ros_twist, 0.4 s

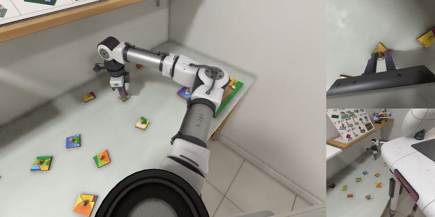R 753 85 28, 1 0 -100, 99 -10 0, 23. Base. Camera 245 -14 508, 62 -11 -77, -18 -98 0

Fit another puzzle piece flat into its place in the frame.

twist: {linear: {x: 0.000, y: 0.000, z: -0.010}, angular: {x: 0.00, y: 0.00, z: 0.01}}
gripper: {position: 0.000}
cmd_vel: {linear: {x: 0.000, y: 0.000}, angular: {z: 0.000}}
